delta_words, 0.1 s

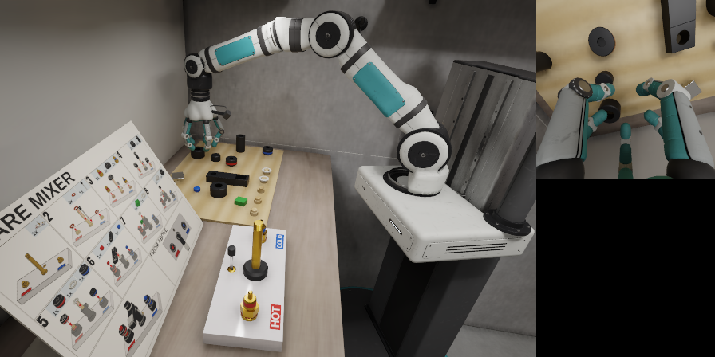R -195 421 984, 0 100 -1, -98 0 -21, 62, tips 0 -39 147, 37 -12 147, 23 32 146, -23 31 147, -37 -12 146. Base. Camera 501, 3 48 88, 100 -7 0

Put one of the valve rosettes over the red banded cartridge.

R left 20 down 8 away 38 tipaway 0 close 1t500501500i500500500m500500500r500500500l500500500 B500500500
